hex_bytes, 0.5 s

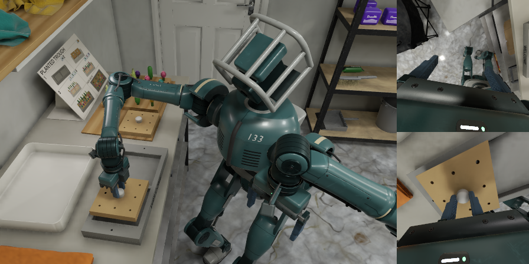R -258 848 655, -1 100 1, 32 0 95, 29. L 182 608 397, 0 100 0, -70 0 71, 110. Base. Camera 960, 1 66 75, 100 -2 0

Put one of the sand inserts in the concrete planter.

7DF7E6807800800800FFF800800800800800800000800800800
